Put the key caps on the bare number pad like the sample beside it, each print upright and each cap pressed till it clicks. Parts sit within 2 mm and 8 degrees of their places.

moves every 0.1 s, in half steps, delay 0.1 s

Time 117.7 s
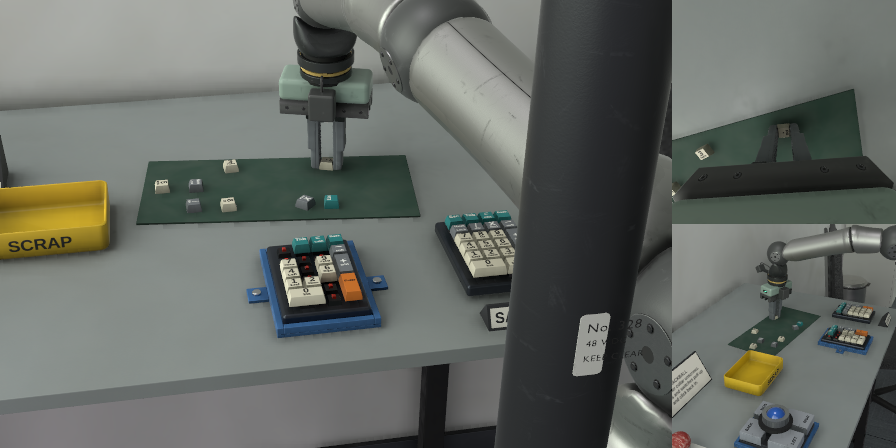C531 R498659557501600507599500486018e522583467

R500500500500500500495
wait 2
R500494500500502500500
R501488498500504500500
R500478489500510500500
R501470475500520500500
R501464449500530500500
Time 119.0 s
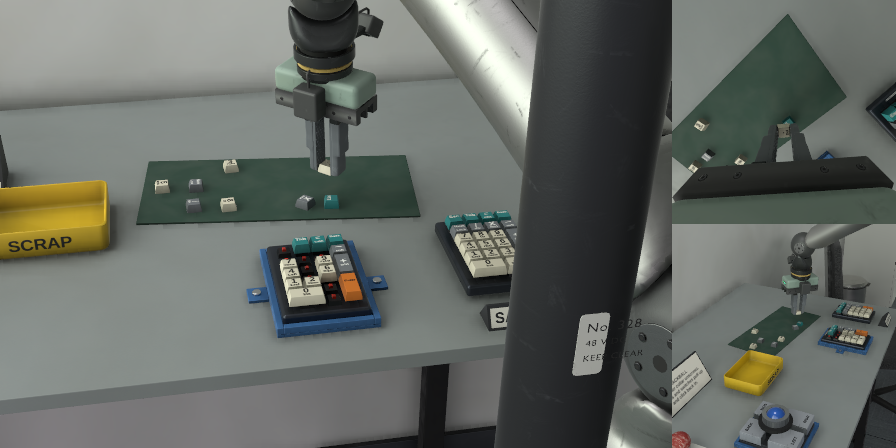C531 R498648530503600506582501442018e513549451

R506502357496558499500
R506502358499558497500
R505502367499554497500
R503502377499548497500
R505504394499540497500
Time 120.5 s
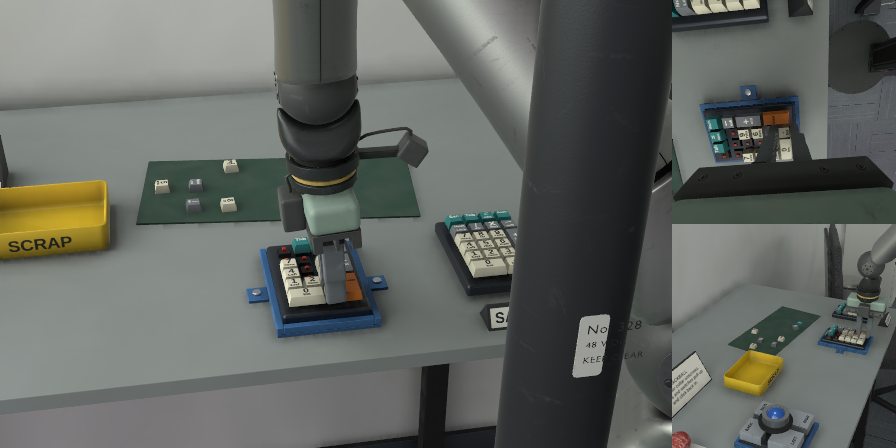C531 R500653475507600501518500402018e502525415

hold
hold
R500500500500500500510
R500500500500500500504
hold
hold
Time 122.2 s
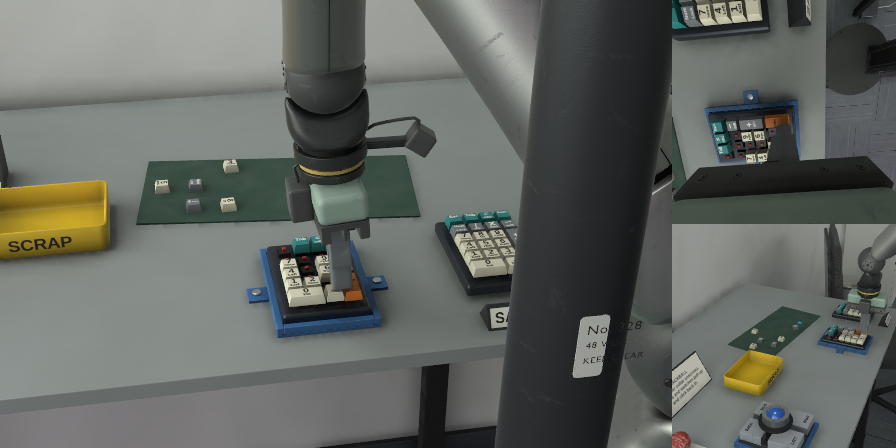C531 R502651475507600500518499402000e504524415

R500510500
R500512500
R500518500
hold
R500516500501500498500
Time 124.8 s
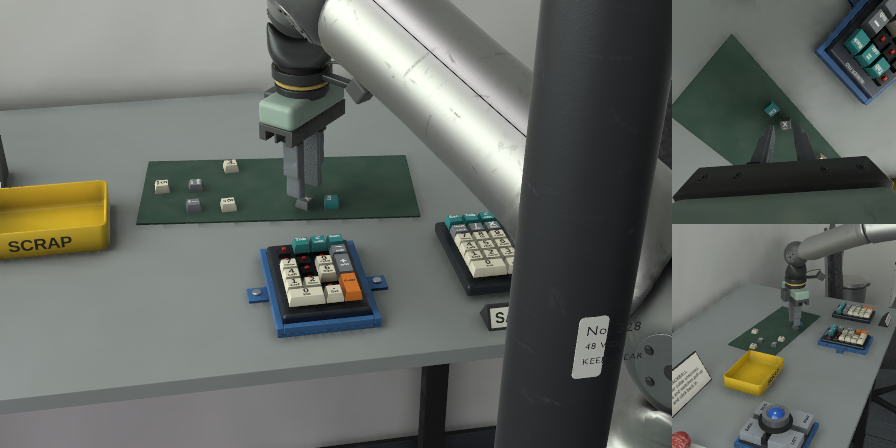C531 R491654532500600500445500416026e500563449

hold
R500502500
R498514499500498500500
R497524497500496500500
R499522497
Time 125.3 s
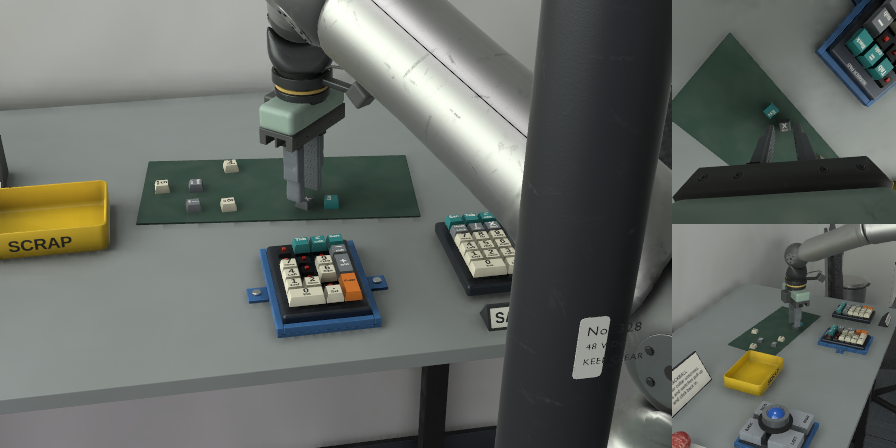C531 R491657532500600500446500416026e500563449

R498514499
R500508500
hold
hold
R500500500500500500488
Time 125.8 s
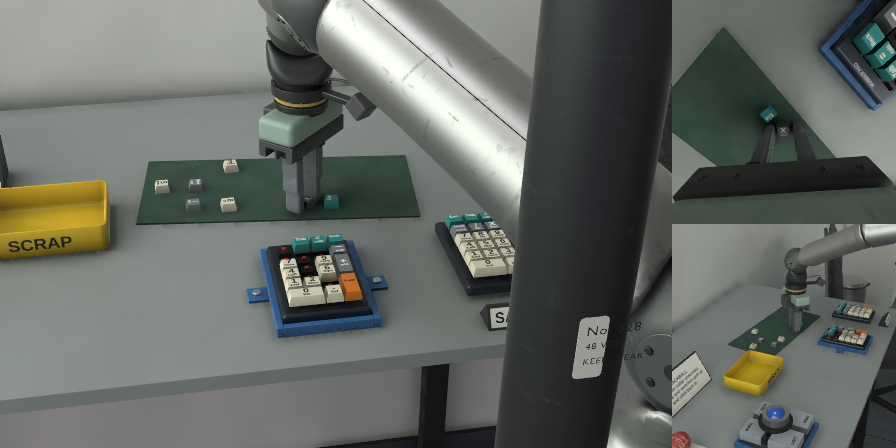C531 R491659531500600500447500415026e500564449

hold
hold
hold
R500494500500498500496
R500486500500494500500
R500478494500480500500
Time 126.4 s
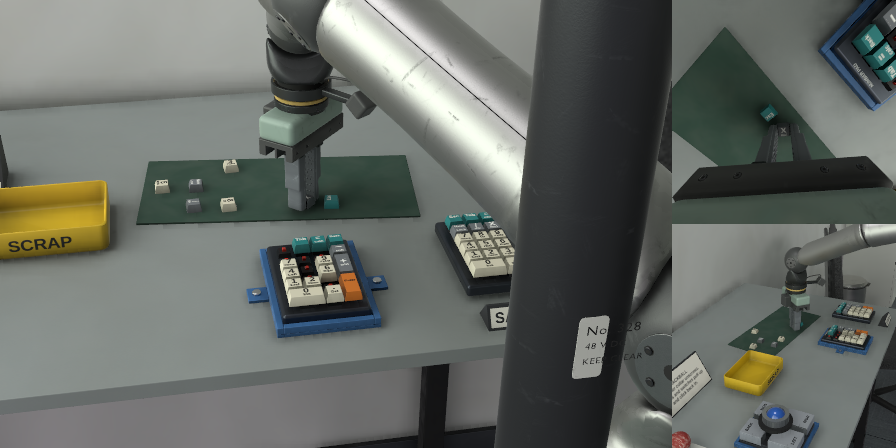C531 R491658531500600500448500415017e500564449

R502470488500464500500
R505466476500446500500
R505466465500432500500
R507472454500416500500
R508480445498406499500
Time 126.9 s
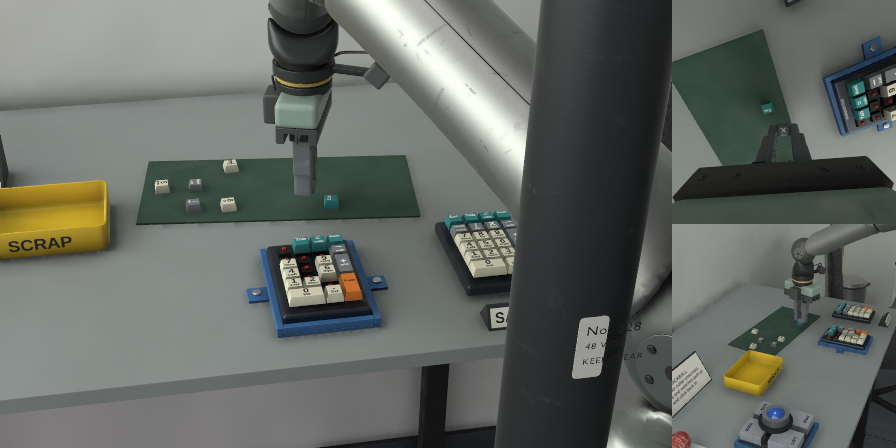C531 R492650525500600501494501400017e502554445

R511490440498398499500e517440468
R510496435500392500500
R511500433500392500500
R513500434498394499500
R511500438498402499500
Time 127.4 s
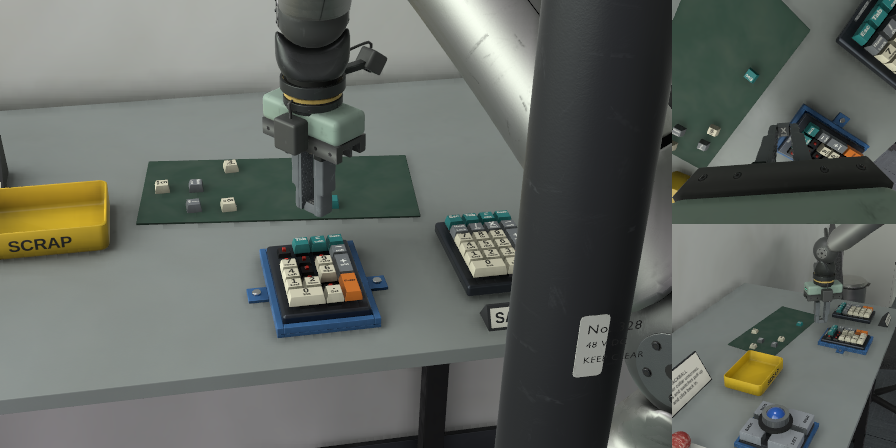C531 R495648508500600501580500440017e508537437

R509500443498410499500
R508502452500424500500
R507504460500440500500
R505504472498458499500
R501506486498474499500
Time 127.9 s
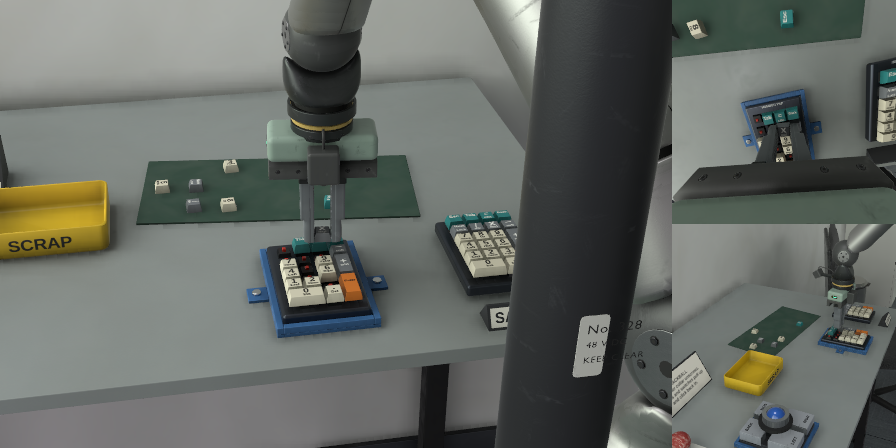C531 R497649494500600500600500509017e517527433

R500510494500488500500
R501512498
R500510500
R500508500
hold
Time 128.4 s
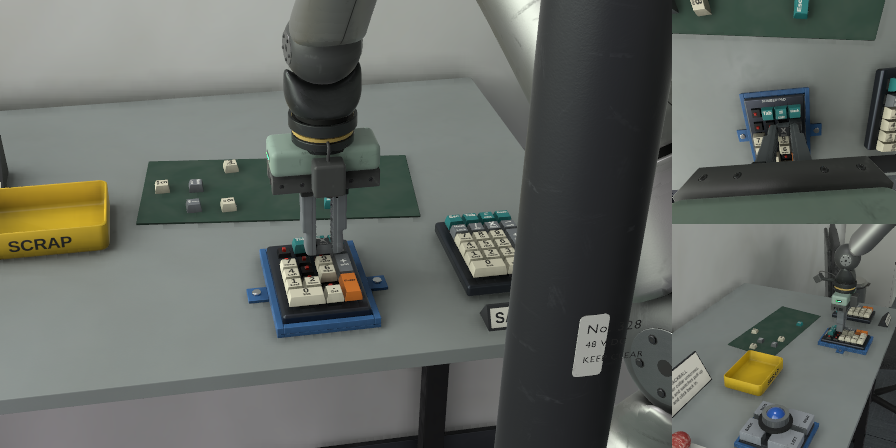C531 R497651493500600500598500517017e517527434

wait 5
R498500499
hold
hold
hold
R500500500500500500510
R500500500500500500504
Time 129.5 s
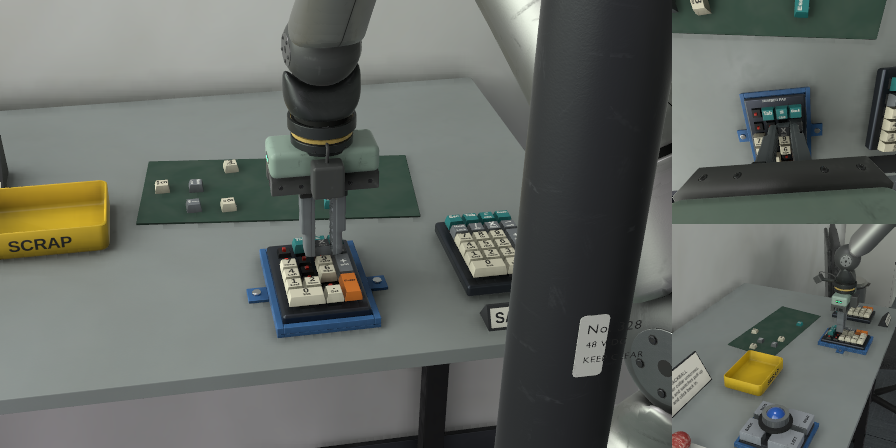C531 R497651493500600500599500517017e517527434

hold
hold
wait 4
R499496504
R498492506500500500478
hold
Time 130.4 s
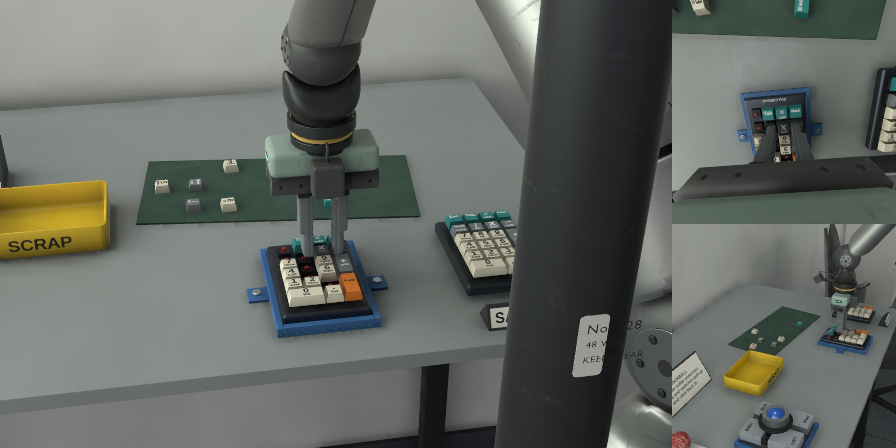C531 R497651493500600500599500517021e517527434

hold
R499502502
R499504502
R500508500
R501510498
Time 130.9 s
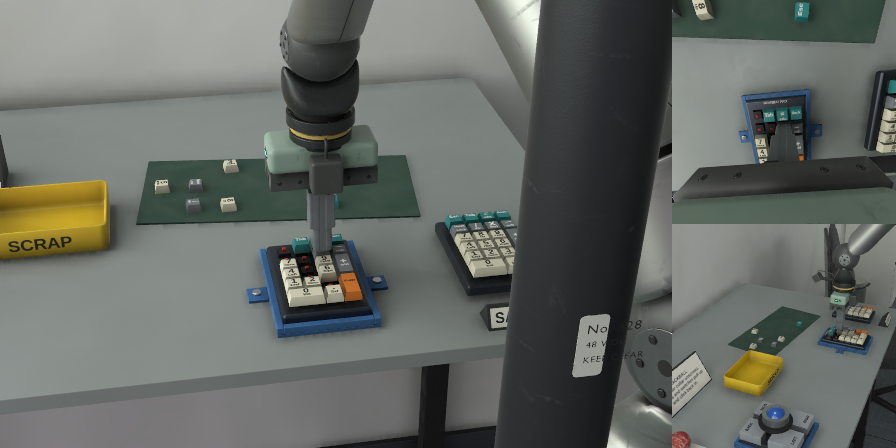C531 R496651494500600500599500517000e517527434

R501514498
R501518498
R501518498
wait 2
R501514498
R502508501
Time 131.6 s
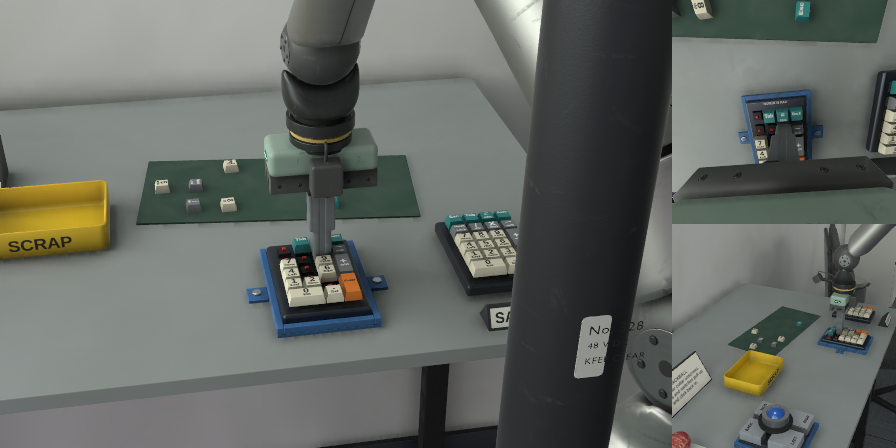C531 R496652494500600500599500517000e517528434

R502498505500502500500
R502488516500504500526
R504482540500506500500
R505484564500508500500
R507490582500510500500
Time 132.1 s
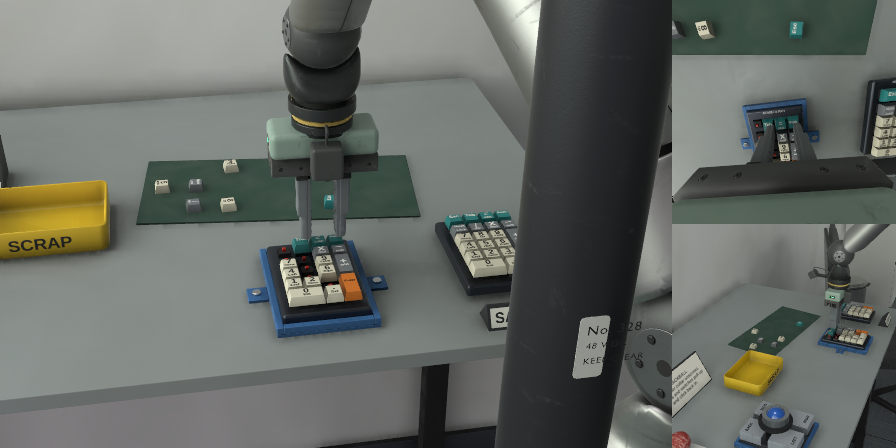C531 R497649500500600500599500514026e518528435

R507496593500510500500
R509500598500510500500
R508502595500510500500
R506512579502508501500
R505524560502506501500
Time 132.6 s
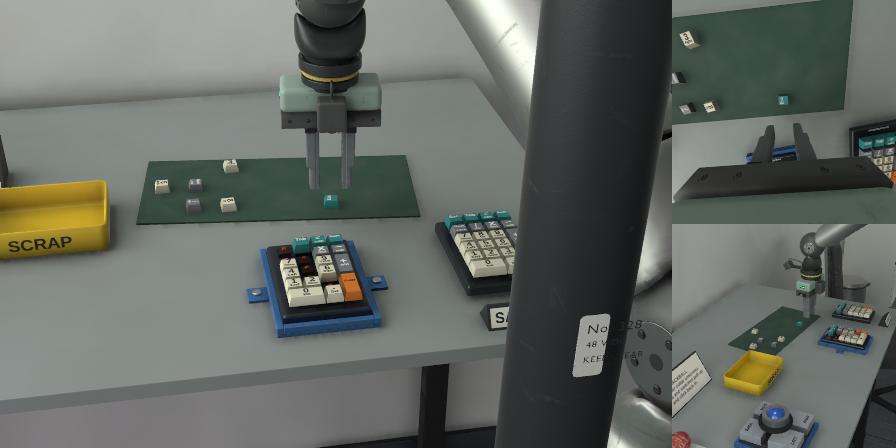C531 R499648525500600500600500504026e518542449

R503530536
R502530516
R500518504
R499506502
R500500500500502500500
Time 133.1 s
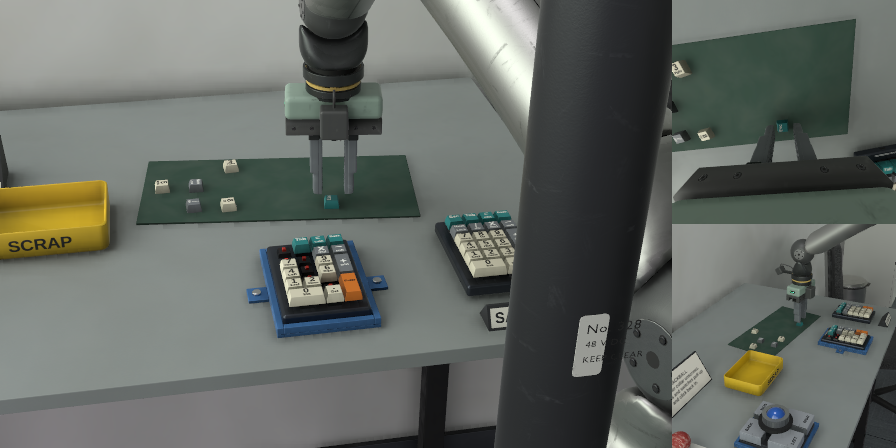C531 R500655532500600500600500502026e519552455

hold
hold
R500514500
R498524499
R500524500
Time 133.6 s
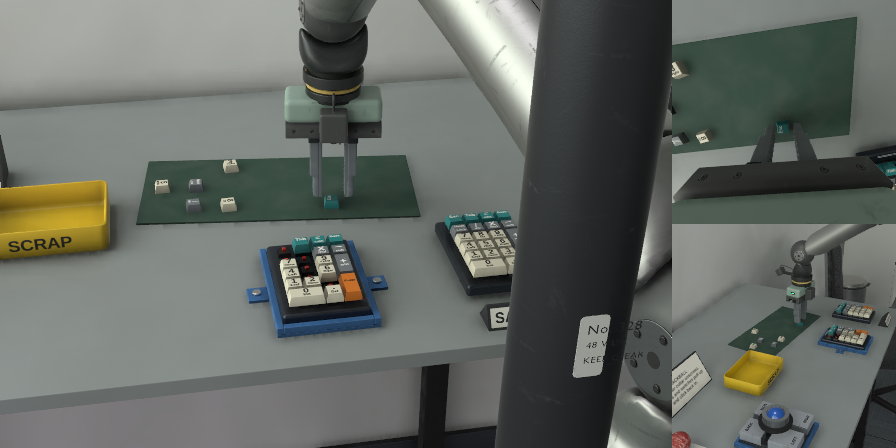C531 R500656532500600500600500502026e519552456

R500514500
R500506500
hold
R500500500500500500488
hold
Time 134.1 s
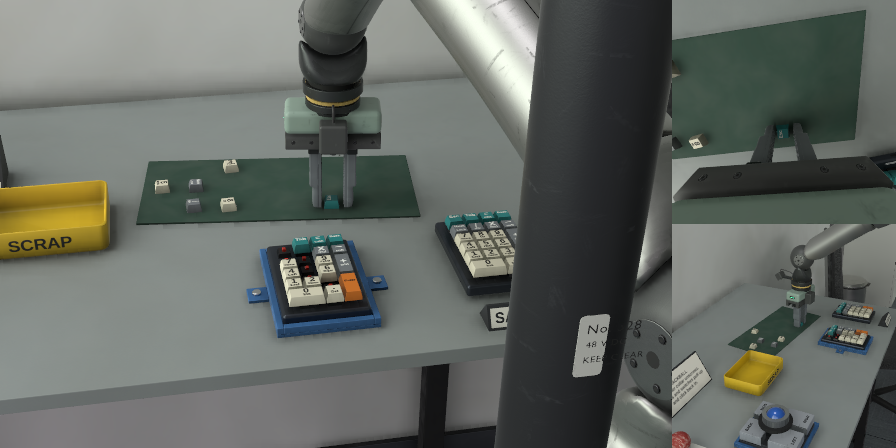C531 R499659532500600500600500502024e518554456

hold
hold
R500500500500500500495
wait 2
R501490498500502500500
R499478497500510500500e492486486
R494462487500528500500
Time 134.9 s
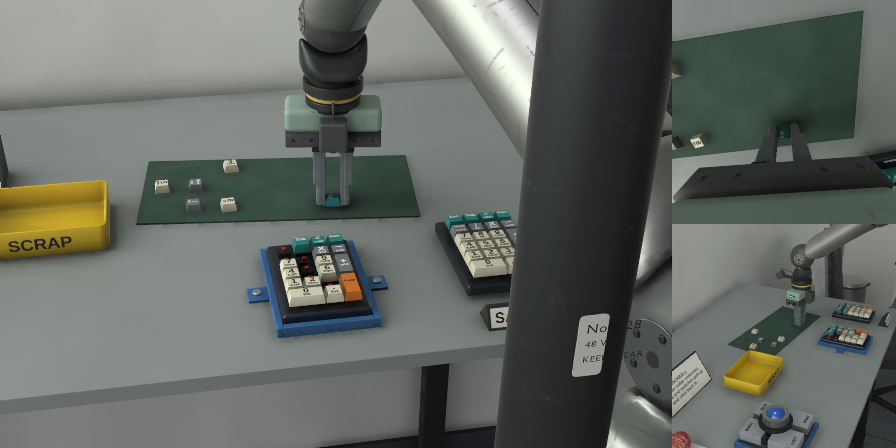C531 R500658532500600500600500500018e518554456

R487456472500548500500
R481460450500570500500
R474472430500586500500
R467486414498596499500
R465496407498598499500
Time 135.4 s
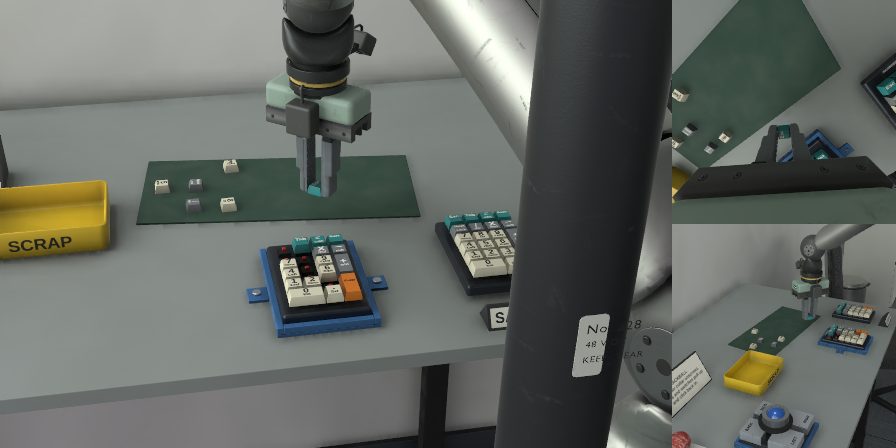C531 R494648519500600500582501442018e512543445

R466500412498590499500
R470502422500580500500
R479504444500558500500
R486508464498536499500
R494512483498518499500
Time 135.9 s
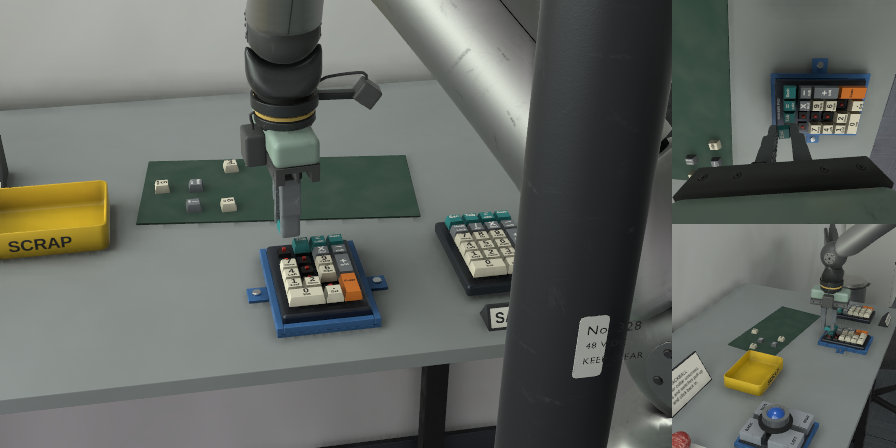C531 R487649499500600500527500404018e501535428

R498514495e486510497
R500516500e489510500
R498516499
R502512501
R500508500
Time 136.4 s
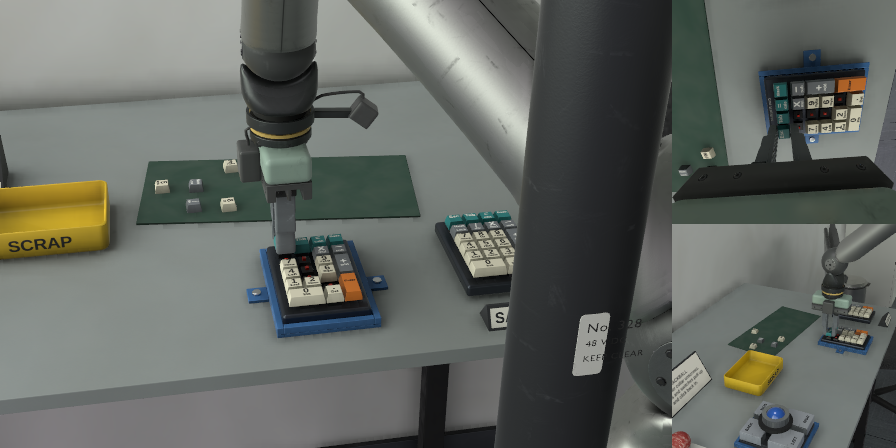C531 R486653497500600499519499402018e498537428

hold
hold
hold
R500502500500500500510
R500502500500500500504
hold
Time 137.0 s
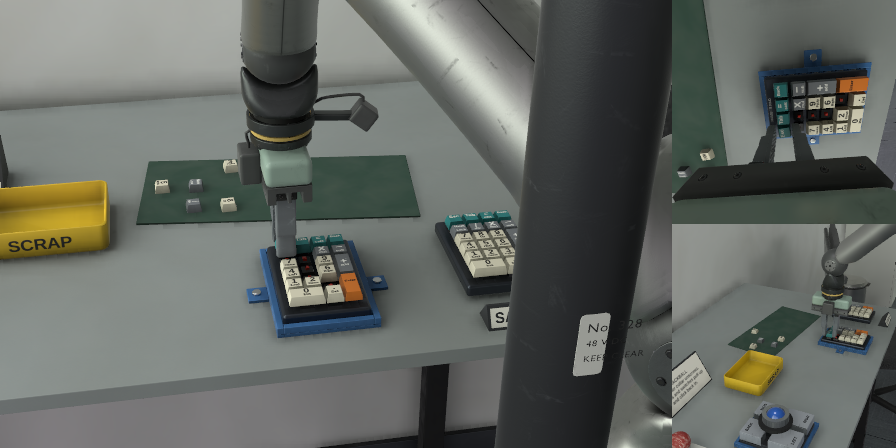C531 R486653497500600499519499402022e498538428

hold
hold
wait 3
R500490500
R500480500
R500484500
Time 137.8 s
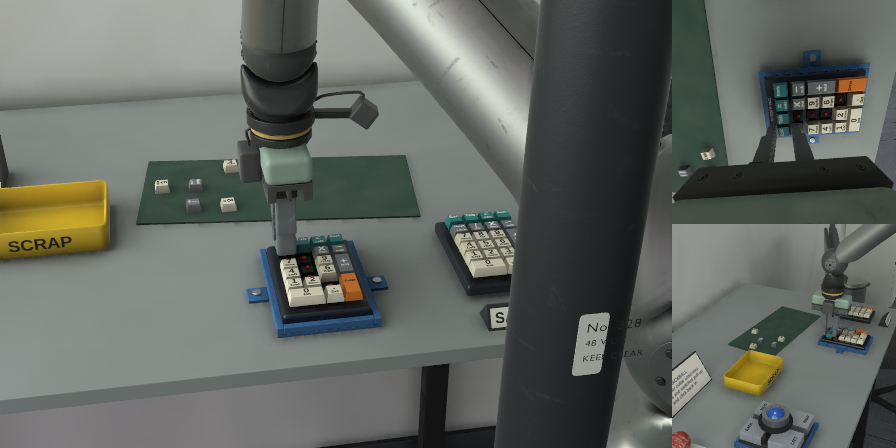C531 R486653497500600499519499402022e498537428

R500494500500500500478
hold
hold
R500504500
hold
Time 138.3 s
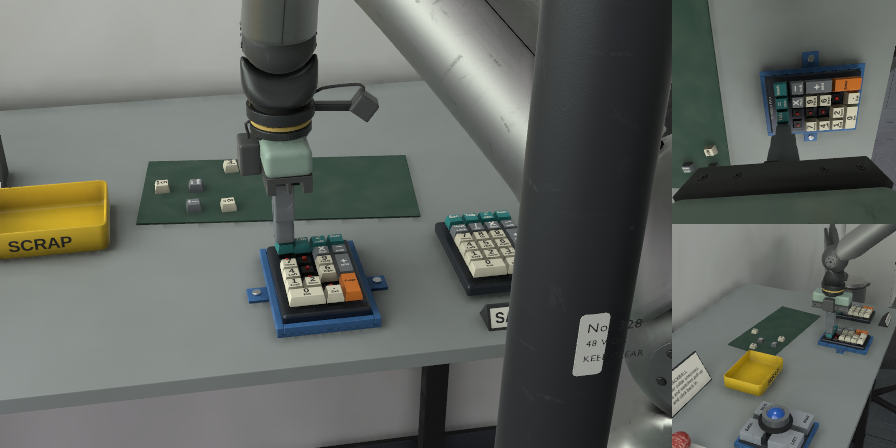C531 R486650497500600499519499402000e499536427

R500506500
R500506500
hold
R500504500500502500500
R500504500500508500500
R500504500500514500500
